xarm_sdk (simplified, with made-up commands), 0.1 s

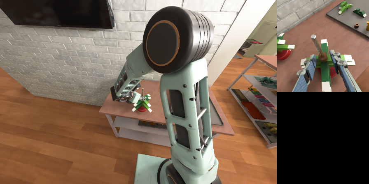R 473 196 159, 61 -36 -71, -50 -87 1, 42. Base. Camera 1 147 687, 70 11 -71, 15 -99 0
arm.set_servo_cartesian([473.2, 195.8, 158.8, 179.5, -45.0, -29.4])
arm.set_gripper_position(257)
base.move(0.0, 0.0, 0.0)

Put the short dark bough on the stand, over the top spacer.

arm.set_servo_cartesian([448.5, 205.2, 185.8, 179.5, -45.0, -29.4])
base.move(-0.1, 0.2, 0.0)
